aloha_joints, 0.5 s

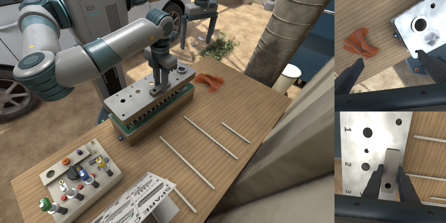R joints 91 20 -82 105 94 -98 -4, 545 -23 1011, -1 1 -100, 100 0 -1, 32. L joints 106 51 -87 120 106 -98 48, 501 248 1088, 0 0 -100, -38 -92 0, 128. Torso joints 694. Base. Camera 918 -356 1482, -43 43 -79, 70 72 1
[1.845, 0.882, -1.512, 2.091, 1.853, -1.716, 0.845, 1.00, 1.593, 0.346, -1.426, 1.834, 1.640, -1.707, -0.071, 0.25, 0.694, 0.000, 0.000, 0.000]

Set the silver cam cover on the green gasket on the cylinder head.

[1.845, 0.883, -1.512, 2.094, 1.853, -1.715, 0.846, 1.00, 1.576, 0.347, -1.431, 1.825, 1.638, -1.701, -0.081, 0.17, 0.694, 0.000, 0.000, 0.000]
